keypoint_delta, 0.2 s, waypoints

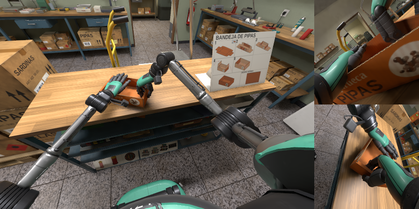R -44 408 417, 10 99 1, -98 10 16, 7, tips 16 38 123, 22 60 125, 5 60 124, -13 58 122, -27 59 109. L -186 440 473, 7 85 52, -12 53 -84, 29, tips 56 -104 74, 27 -142 98, 4 -153 102, -18 -145 98, -40 -123 86. Base. Camera 1298, 2 75 66, 100 -3 0

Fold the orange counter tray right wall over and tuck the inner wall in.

R500476501508499498492501500t500495500i500505500m500505500r500505500l500506500 L500507501500497503499502495i501501502m500501501r500500500l500500500 B500500500
